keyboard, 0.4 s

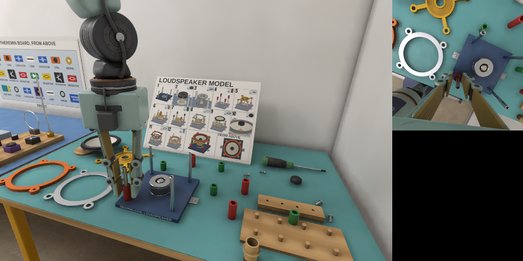R -168 321 446, 0 100 0, 100 0 -4, 30. Camera 375, 1 36 93, 100 -2 0

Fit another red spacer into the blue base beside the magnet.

> d5 r57 w6
